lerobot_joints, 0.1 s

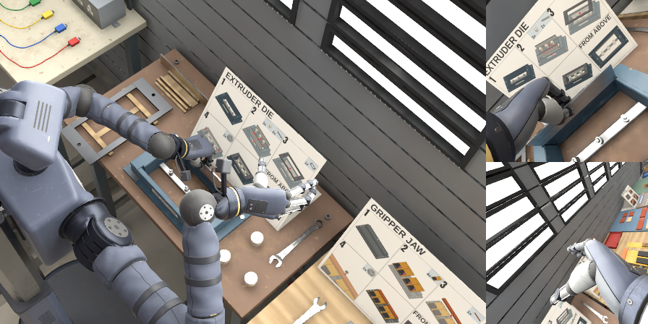R joints 41 90 16 128 68 -90 120, 428 -390 1481, 86 32 -39, 36 -93 3, 96, tips 15 -12 123, 21 106 124, 4 106 125, -13 107 122, -28 104 102. L joints 46 13 -73 105 10 -87 65, 494 -38 954, 10 -1 -100, -98 20 -10, 0, tips 16 -38 124, 22 -54 127, 5 -52 125, -13 -47 122, -28 -49 109. Torso joints 800. Base. Camera -119 -780 2677, 36 34 -87, 76 -65 6
{"right_j1.pos": 41.4, "right_j2.pos": 89.6, "right_j3.pos": 16.4, "right_j4.pos": 128.1, "right_j5.pos": 67.7, "right_j6.pos": -90.4, "right_j7.pos": 120.5, "right_grip.pos": 100, "right_thumb_x.pos": 15.0, "right_thumb_y.pos": -12.1, "right_thumb_z.pos": 123.0, "right_index_x.pos": 21.1, "right_index_y.pos": 105.7, "right_index_z.pos": 124.2, "right_middle_x.pos": 4.0, "right_middle_y.pos": 106.4, "right_middle_z.pos": 125.3, "right_ring_x.pos": -12.5, "right_ring_y.pos": 106.7, "right_ring_z.pos": 121.6, "right_little_x.pos": -28.1, "right_little_y.pos": 104.4, "right_little_z.pos": 102.2, "left_j1.pos": 46.2, "left_j2.pos": 13.2, "left_j3.pos": -73.2, "left_j4.pos": 104.6, "left_j5.pos": 9.8, "left_j6.pos": -86.6, "left_j7.pos": 64.8, "left_grip.pos": 0, "left_thumb_x.pos": 15.6, "left_thumb_y.pos": -38.1, "left_thumb_z.pos": 124.3, "left_index_x.pos": 21.6, "left_index_y.pos": -53.9, "left_index_z.pos": 126.6, "left_middle_x.pos": 4.7, "left_middle_y.pos": -51.7, "left_middle_z.pos": 124.6, "left_ring_x.pos": -13.2, "left_ring_y.pos": -47.3, "left_ring_z.pos": 121.7, "left_little_x.pos": -28.0, "left_little_y.pos": -49.2, "left_little_z.pos": 109.2, "t1.pos": 800.3, "forward.pos": 0.0, "left.pos": 0.0, "turn_left.pos": 0.0}

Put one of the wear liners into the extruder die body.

{"right_j1.pos": 41.6, "right_j2.pos": 88.8, "right_j3.pos": 16.6, "right_j4.pos": 127.9, "right_j5.pos": 67.3, "right_j6.pos": -91.1, "right_j7.pos": 120.0, "right_grip.pos": 100, "right_thumb_x.pos": 14.9, "right_thumb_y.pos": -12.0, "right_thumb_z.pos": 123.1, "right_index_x.pos": 21.1, "right_index_y.pos": 105.6, "right_index_z.pos": 124.3, "right_middle_x.pos": 3.9, "right_middle_y.pos": 106.3, "right_middle_z.pos": 125.3, "right_ring_x.pos": -12.6, "right_ring_y.pos": 106.7, "right_ring_z.pos": 121.6, "right_little_x.pos": -28.2, "right_little_y.pos": 104.3, "right_little_z.pos": 102.2, "left_j1.pos": 45.1, "left_j2.pos": 13.7, "left_j3.pos": -73.4, "left_j4.pos": 104.4, "left_j5.pos": 8.8, "left_j6.pos": -84.6, "left_j7.pos": 65.5, "left_grip.pos": 0, "left_thumb_x.pos": 16.6, "left_thumb_y.pos": -74.6, "left_thumb_z.pos": 105.1, "left_index_x.pos": 17.9, "left_index_y.pos": -26.7, "left_index_z.pos": 112.8, "left_middle_x.pos": 4.8, "left_middle_y.pos": -46.8, "left_middle_z.pos": 121.8, "left_ring_x.pos": -10.8, "left_ring_y.pos": -38.9, "left_ring_z.pos": 117.1, "left_little_x.pos": -27.9, "left_little_y.pos": -49.1, "left_little_z.pos": 109.2, "t1.pos": 800.2, "forward.pos": 0.2, "left.pos": 0.0, "turn_left.pos": 0.0}
